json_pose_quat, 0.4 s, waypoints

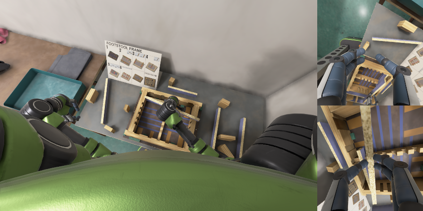R 394 -88 945, 14 -10 -98, -89 42 -17, 10, tips 0 -13 144, 12 14 146, -12 14 146. L 303 419 1114, 0 0 -100, 100 3 0, 24, tips 0 21 146, 12 -20 146, -12 -20 146. Base. Head 0 69. Camera 88 1 1778, 36 0 -93, 0 -100 0
{"right": {"position": [0.394, -0.088, 0.945], "rotation": [0.033, -0.534, 0.841, -0.083], "gripper": 0.010, "thumb": [0.000, -0.013, 0.144], "index": [0.012, 0.014, 0.146], "middle": [-0.012, 0.014, 0.146]}, "left": {"position": [0.303, 0.419, 1.114], "rotation": [0.000, 0.696, 0.718, 0.001], "gripper": 0.024, "thumb": [0.000, 0.021, 0.146], "index": [0.012, -0.020, 0.146], "middle": [-0.012, -0.020, 0.146]}, "base": [0.000, 0.000, 0.000], "head": [-0.002, 1.201]}

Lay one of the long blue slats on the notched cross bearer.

{"right": {"position": [0.399, -0.058, 0.922], "rotation": [0.047, -0.593, 0.799, -0.082], "gripper": 0.000, "thumb": [0.000, 0.008, 0.133], "index": [0.012, -0.004, 0.138], "middle": [-0.012, -0.006, 0.137]}}
